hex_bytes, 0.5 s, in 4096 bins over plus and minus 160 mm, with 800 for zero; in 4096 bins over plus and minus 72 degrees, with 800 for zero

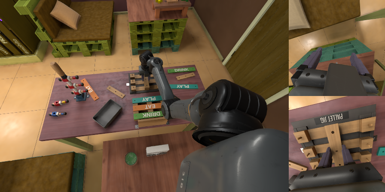R 11 776 590, 0 100 1, 99 0 12, 33. L -506 718 -155, 0 100 0, 33 0 94, 94. Base. Head -71 60. Camera 829, 0 87 49, 100 0 0

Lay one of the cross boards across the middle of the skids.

7F480284C800800800D8A800800800800800800000800800800800800
